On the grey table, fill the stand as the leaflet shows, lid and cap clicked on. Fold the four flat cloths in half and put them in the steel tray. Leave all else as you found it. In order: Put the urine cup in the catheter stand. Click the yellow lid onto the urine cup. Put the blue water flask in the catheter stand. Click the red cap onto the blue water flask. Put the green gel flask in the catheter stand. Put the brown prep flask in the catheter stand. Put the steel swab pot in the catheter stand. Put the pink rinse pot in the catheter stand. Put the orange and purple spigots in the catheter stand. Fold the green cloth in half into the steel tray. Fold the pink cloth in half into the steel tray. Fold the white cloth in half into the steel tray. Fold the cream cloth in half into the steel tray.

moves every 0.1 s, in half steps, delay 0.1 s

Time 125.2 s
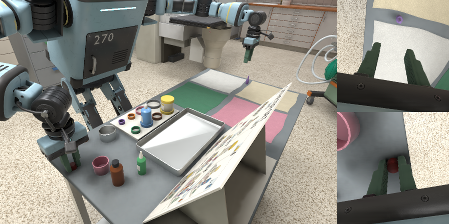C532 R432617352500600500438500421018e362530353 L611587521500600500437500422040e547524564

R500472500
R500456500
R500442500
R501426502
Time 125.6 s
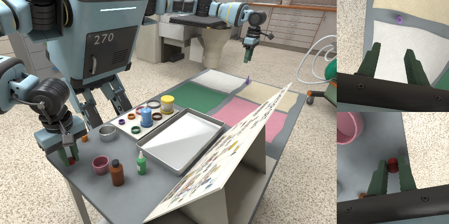C532 R432610352500600500438500422018e360528353 L611587521500600500437500422040e547524564

R502416506
R513418515
R527428529
R544450547
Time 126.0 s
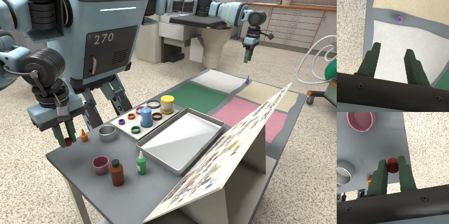C532 R434592355500600500438500422018e357524354 L611587521500600500437500422040e547524564

R556474557500500500500
R563490560e572512474
R563498562
R564500564
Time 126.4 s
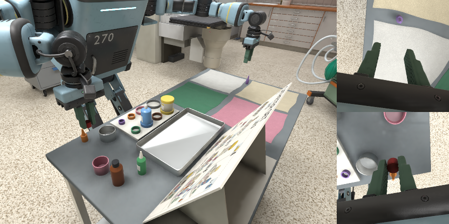C532 R446587367500600500438500422018e369526350 L611587521500600500437500422040e547524564

R565500565
R564500564
R564500564
R565500565e601512502
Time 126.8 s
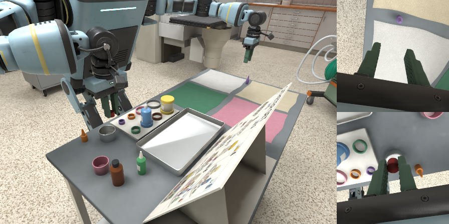C532 R460587381500600500438500422018e388531346 L611587521500600500437500422040e547524564

R565500565e599508506
R564500564
R561500564
R555502556
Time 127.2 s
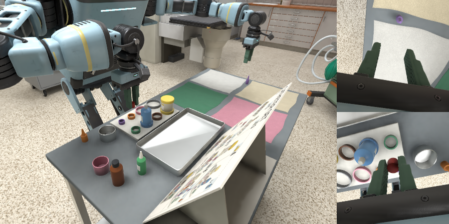C532 R474587396500600500438500422018e410533348 L611587521500600500437500422040e547524564

R546504545
R530510530
R516514516
R505512506
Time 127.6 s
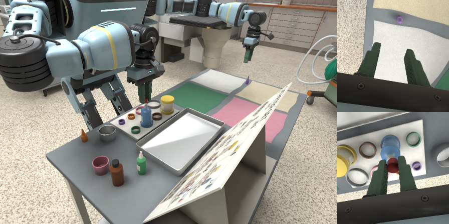C532 R482588405500600500438500422018e424536353 L611587521500600500437500422040e547524564

hold
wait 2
R501502502
R500504503
R500508503
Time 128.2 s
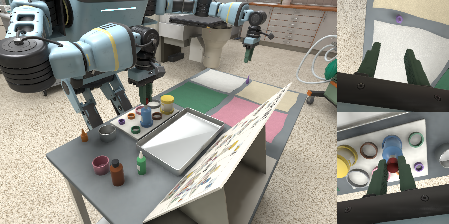C532 R482590405500600501438500422018e425537353 L611587521500600500437500422040e547524564

R500510503
R500510500
R500510500
R500510500
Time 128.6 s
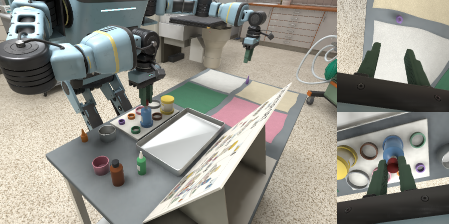C532 R482591406500600501438500422018e425538354 L611587521500600500437500422040e547524564

R500510500
R500510500
R500510500
R500510500
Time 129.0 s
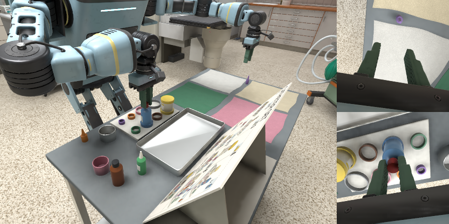C532 R482594406500600500438500422018e425539354 L611587521500600500437500422040e547524564

R500510500
R500512500
R500516500
R500520500
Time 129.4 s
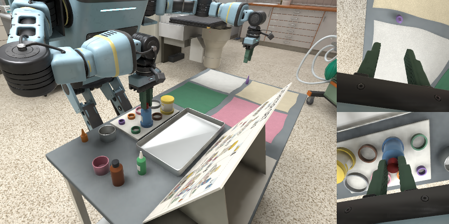C532 R482595406500600500438500422018e425540354 L611587521500600500437500422040e547524564

R500522500
hold
R500520500
hold
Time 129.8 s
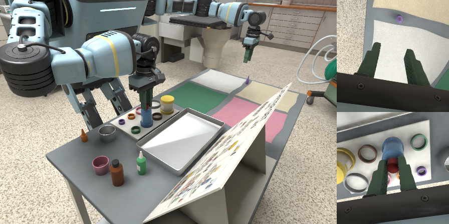C532 R482595406500600500438500422018e425540354 L611587521500600500437500422040e547524564

hold
R500522500
hold
R500524500
R500524500
hold
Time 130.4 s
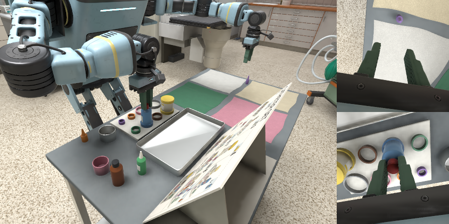C532 R483595406500600500438500422019e425540354 L611587521500600500437500422040e547524564

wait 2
R500518500
R500514500
R500510500
R500506500
R500502500e502492499
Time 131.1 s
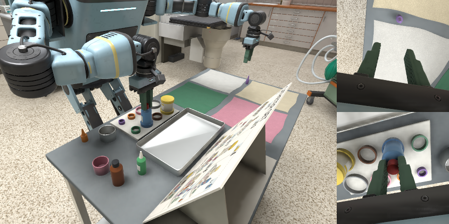C532 R483596406500600500438500422018e425541354 L611587521500600500437500422040e547524564

R500498500e502490499
R498494501
R498492501
R500494500
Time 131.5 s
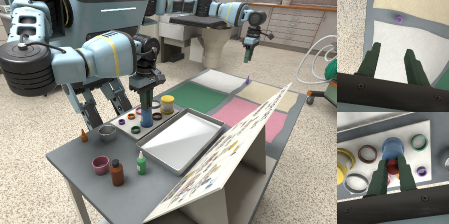C532 R482595406500600500438500422018e425539354 L611587521500600500437500422040e547524564

hold
hold
hold
R500502500
R500506500
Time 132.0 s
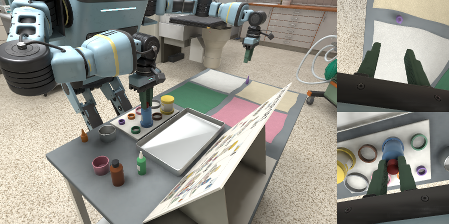C532 R482595406500600500438500422018e425539354 L611587521500600500437500422040e547524564

R500508500
R500506500500500500516
hold
hold
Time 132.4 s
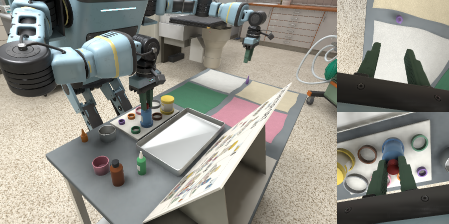C532 R483596406500600500438500422026e425540354 L611587521500600500437500422040e547524564

hold
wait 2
R500490500
R500480500
R499468498500494500500
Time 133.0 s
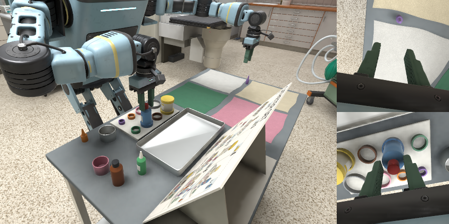C532 R482595406500600500438500422034e425539354 L611587521500600500437500422040e547524564

R499458496500486500500
R502458480500476500500
R500468463500468500504
R500482450500464500500
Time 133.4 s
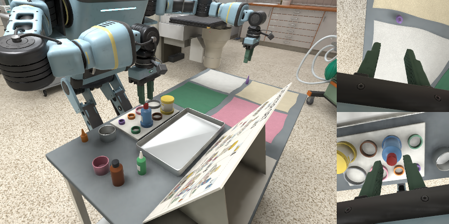C532 R483587404500600500446500416034e424535353 L611587521500600500437500422040e547524564

R501494445500464500500
R501500442500464500500
R501500442500462500505
R499500443500464500500e475486492
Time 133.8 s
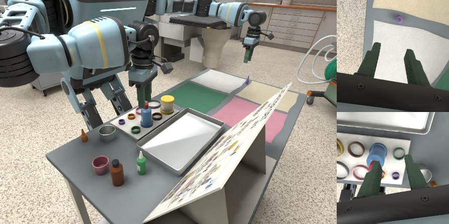C532 R483585392500600500471500404038e418532350 L611587521500600500437500422040e547524564

R499500443500464500503e475484492
R499500443500464500500
R501500442500464500500
R501500442500464500500
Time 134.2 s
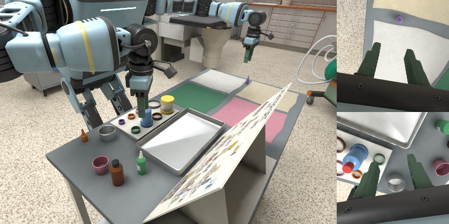C532 R483585379500600500498500400046e412529348 L611587521500600500437500422040e547524564

R501500442500464500500
R501500442500462500500
R501500442500462500503
R502500443500464500500
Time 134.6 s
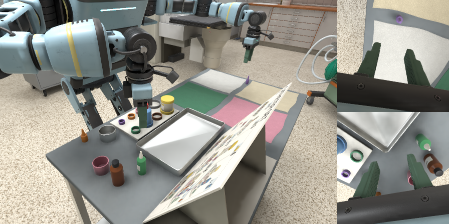C532 R483585366500600500525500403046e408529347 L611587521500600500437500422040e547524564

R502502443500464500500
R501508445500464500500
R499516449500464497500
R500528466500464497500e497502500
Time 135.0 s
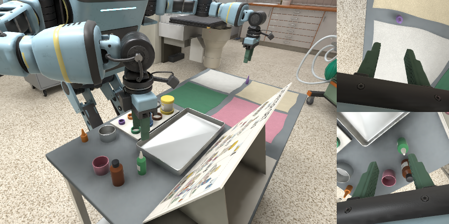C532 R484585354499600500551501414049e407528347 L611587521500600500437500422040e547524564

R501538483500464500500
R502534496500464500500
R500528500500466500500
R500514500499480498500
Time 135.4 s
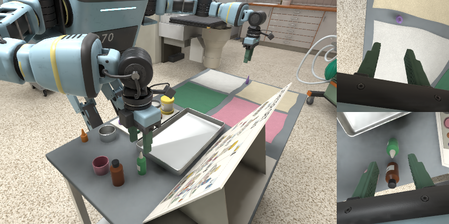C532 R484592349500600501572501431049e407530347 L611587521500600500437500422040e547524564

hold
hold
R500500500500500500500
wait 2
R500508500
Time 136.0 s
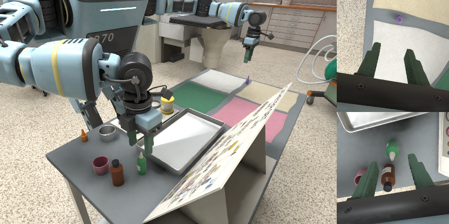C532 R484594349500600500578500438049e407531347 L611587521500600500437500422040e547524564

R501520502
R500534503
R500542503
R500546503
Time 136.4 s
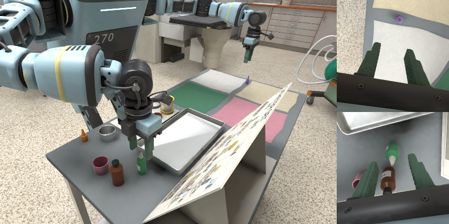C532 R484599349500600500578500438049e407533347 L611587521500600500437500422040e547524564

R501546504
R500538503
R501524502
R500512500
